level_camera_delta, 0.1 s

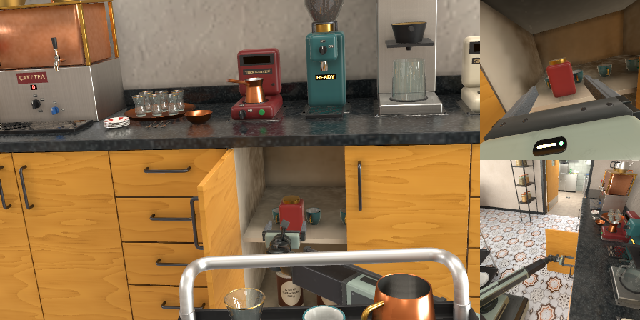R 105 784 1841, 20 0 98, 98 0 -20, 110. Camera 1345, -2 28 96, 100 8 0

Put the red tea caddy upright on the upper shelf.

R496500482500500500500
